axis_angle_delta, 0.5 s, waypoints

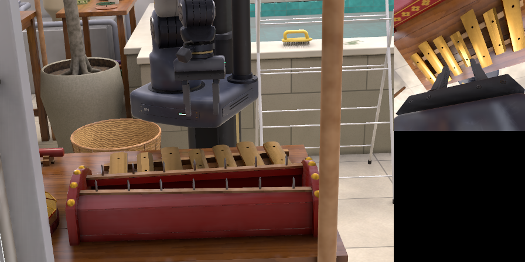R 362 242 142, 9 6 -99, 39 -92 -2, 52. Base. Camera 1581 895 585, -83 -45 -34, -47 88 -5

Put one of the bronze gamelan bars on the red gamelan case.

position: 5.6 -5.1 -8.4; rotation: 0.07 -0.30 0.95 10.6
base: 0.0 0.0 0.0
